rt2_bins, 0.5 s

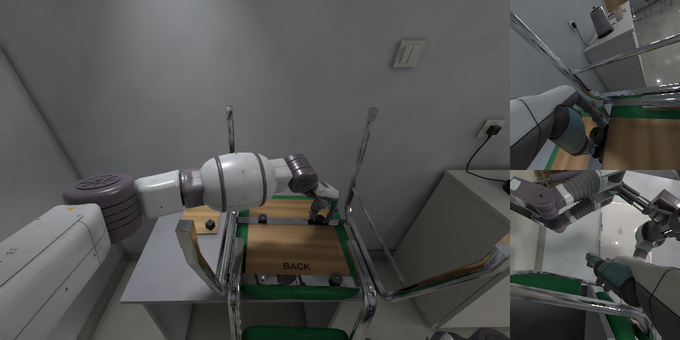R 441 -319 696, 62 69 -37, -61 72 33, 0, tips 83 118 98, 33 101 130, 7 105 137. L 736 -226 839, 0 -1 -100, -55 84 0, 2, tips 2 -42 153, 42 -73 155, 9 -56 87. Base. Head 0 35. Camera 226 0 1400, 81 0 -58, 0 -100 0

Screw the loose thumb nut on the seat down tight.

0 128 128 128 128 128 128 255 128 128 128 128 128 128 128 128 128 128 128 128 128 128 128 220 144 134 128 112 122 128 128 128 128 128 128 128 128 128
